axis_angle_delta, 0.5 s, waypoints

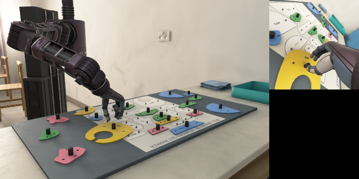R 395 -449 61, 0 0 -100, 67 74 1, 22, tips 13 22 105, 20 57 105, 5 56 106, -9 33 55, -18 33 50. Base. Camera 583 -1170 333, -15 96 -23, 99 15 0

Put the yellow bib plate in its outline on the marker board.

position: 0.1 -0.1 -2.9; rotation: -0.19 0.14 -0.97 0.4; gripper: 0.4; thumb: 0.0 1.0 0.0; index: 0.0 -0.9 0.0; middle: 0.0 -0.9 0.0; little: 0.0 0.0 0.0
base: -0.1 0.0 0.0
